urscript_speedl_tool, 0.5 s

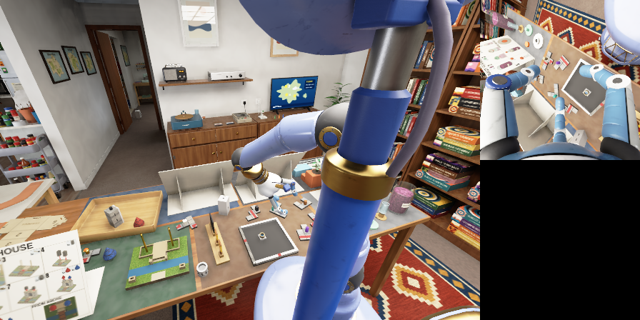R 158 487 587, 61 78 13, -76 63 -17, 71, tips 0 -44 147, 37 21 147, -38 22 146. Base. Camera 801, -1 47 88, 100 2 0

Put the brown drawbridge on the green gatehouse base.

speedl(in_tool([0.000, 0.000, 0.000, 0.00, 0.00, 0.00]), a=5)
rq_move(127)
set_thumb([0.000, 0.000, 0.000])
set_index([0.000, 0.000, 0.000])
set_middle([0.000, 0.000, 0.000])
set_base([-0.006, 0.063, 0.000])
